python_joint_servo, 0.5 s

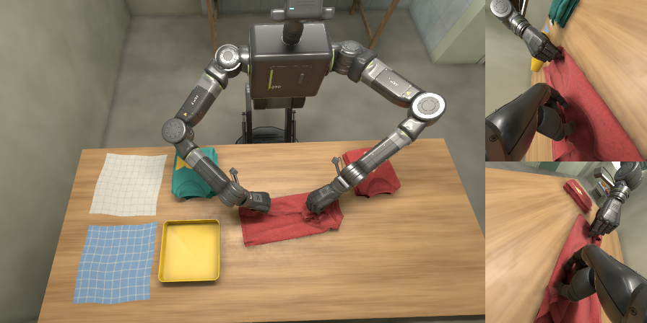R joints 69 40 -77 85 103 -61 -65, 497 -119 20, 10 3 -99, -12 99 2, 17, tips 15 25 124, 15 69 125, 6 44 75, -9 40 66, -21 39 60. L joints 101 39 -123 99 92 -20 -30, 517 108 34, 33 5 -94, -14 99 0, 17, tips 15 -25 124, 16 -69 125, 7 -44 74, -10 -40 66, -21 -39 60. Torso joints 268. Base. Camera 782 -191 1074, -42 1 -91, 3 100 -1
right.servo_j([1.209, 0.699, -1.337, 1.479, 1.794, -1.059, -1.136])
right.gripper.move(0.017)
right.move_thumb(0.015, 0.025, 0.124)
right.move_index(0.015, 0.069, 0.125)
right.move_middle(0.006, 0.044, 0.075)
right.move_ring(-0.009, 0.040, 0.066)
right.move_little(-0.021, 0.039, 0.060)
left.servo_j([1.764, 0.681, -2.154, 1.727, 1.597, -0.344, -0.532])
left.gripper.move(0.017)
left.move_thumb(0.015, -0.025, 0.124)
left.move_index(0.016, -0.069, 0.125)
left.move_middle(0.007, -0.044, 0.074)
left.move_ring(-0.010, -0.040, 0.066)
left.move_little(-0.021, -0.039, 0.060)
torso.move(0.268)
base.move(0.000, 0.000, 0.000)

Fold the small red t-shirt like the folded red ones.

right.servo_j([1.210, 0.700, -1.337, 1.480, 1.793, -1.059, -1.135])
left.servo_j([1.659, 0.660, -1.991, 1.541, 1.887, -0.496, -0.853])
left.move_index(0.015, -0.069, 0.125)
left.move_little(-0.021, -0.040, 0.060)
